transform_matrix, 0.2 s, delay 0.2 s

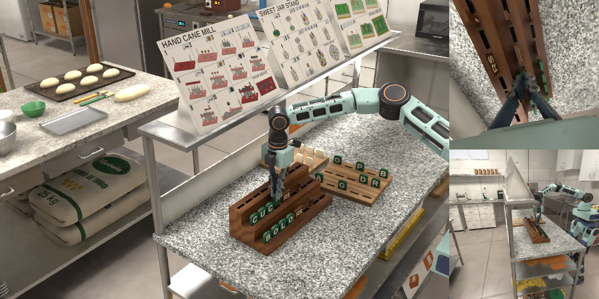R 645 101 139, 1 0 -100, -100 4 -1, 8. Base. Camera -120 1228 1046, 58 -66 -48, -76 -65 -4
matrix: -0.042 -0.999 0.006 0.645 -0.999 0.042 0.004 0.101 -0.004 -0.006 -1.000 0.139; gripper: 0.008
base: 0.000 0.000 0.000

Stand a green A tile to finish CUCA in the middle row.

matrix: -0.042 -0.999 0.006 0.644 -0.999 0.042 0.004 0.101 -0.004 -0.006 -1.000 0.134; gripper: 0.000
